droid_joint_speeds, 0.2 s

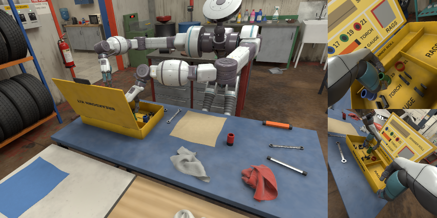R joints -14 85 53 94 108 -68 -34, 612 -645 159, -1 1 -100, 85 53 0, 32, tips 21 32 153, 30 84 154, 6 84 155. L joints 116 -6 -89 73 52 -72 66, 780 -353 72, 0 0 -100, -95 31 0, 37, tips 22 -30 153, 30 -85 155, 6 -89 156. Torso joints 387. Base. Camera 1564 293 668, -76 -41 -51, -44 89 -7

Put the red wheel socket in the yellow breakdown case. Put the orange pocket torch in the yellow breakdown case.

[0.00, 0.00, 0.00, 0.00, 0.00, 0.00, 0.00, 0.73, 0.000, 0.000, 0.000, 0.000, 0.000, 0.000, 0.000, 0.000, 0.000, 0.06, 0.00, 0.08, 0.01, 0.05, -0.07, -0.05, 0.70, 0.000, 0.000, 0.000, 0.000, 0.000, 0.000, 0.000, 0.013, -0.007, 0.000, 0.000, 0.000, 0.00]
